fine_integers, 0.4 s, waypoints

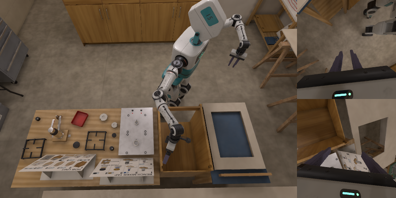R 340 -810 1076, 7 -36 -93, 19 -91 37, 128. L 398 251 978, 0 0 -100, -99 -12 0, 31. Base. Camera 369 -1046 2258, -28 38 -88, 82 58 -2
33954,-80992,107613,27473,2813,488,12800,39799,25077,97773,23539,-20803,14,3076,0,0,0

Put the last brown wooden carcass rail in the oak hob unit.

33986,-80847,107810,27442,2812,488,12800,39802,25160,97744,23527,-20794,10,3076,10718,1292,2375
